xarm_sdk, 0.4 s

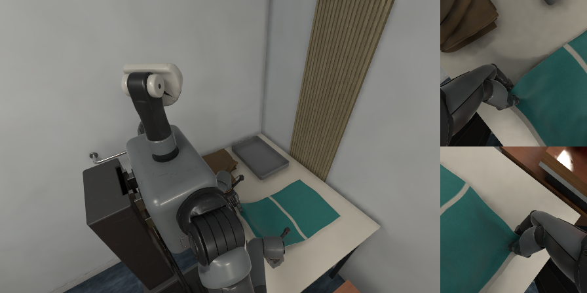R 333 -137 59, 13 72 -68, 11 -69 -71, 0, tips 15 38 124, 24 49 125, 6 50 126, -13 48 121. L 340 99 62, 10 -73 -67, -15 -68 72, 0, tips 15 -38 124, 24 -50 125, 6 -52 125, -13 -48 121. Base. Camera -6 -427 1034, 34 69 -64, 86 -50 -8
right.set_servo_cartesian([332.9, -137.1, 58.6, -133.6, -9.8, -1.2])
right.set_gripper_position(0)
right.move_thumb(14.8, 38.1, 123.7)
right.move_index(23.7, 49.2, 124.5)
right.move_middle(5.6, 50.4, 126.3)
right.move_ring(-12.6, 47.6, 121.2)
left.set_servo_cartesian([340.0, 98.6, 61.8, 133.0, -10.2, -1.5])
left.set_gripper_position(0)
left.move_thumb(14.7, -38.4, 124.1)
left.move_index(23.8, -50.4, 124.9)
left.move_middle(5.6, -51.6, 125.1)
left.move_ring(-12.6, -48.0, 121.2)
base.move(0.0, 0.0, 0.0)

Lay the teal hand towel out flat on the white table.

right.set_servo_cartesian([306.8, -137.1, 32.1, -135.2, -6.6, -1.0])
right.move_thumb(22.7, 76.1, 103.8)
right.move_index(21.8, 26.8, 113.0)
right.move_middle(5.6, 36.5, 118.3)
right.move_ring(-13.0, 47.8, 121.2)
left.set_servo_cartesian([313.9, 99.7, 34.5, 134.9, -7.2, -1.3])
left.move_thumb(22.5, -77.9, 103.0)
left.move_index(21.8, -27.0, 113.0)
left.move_middle(5.6, -39.7, 118.5)
left.move_ring(-13.2, -48.4, 121.2)
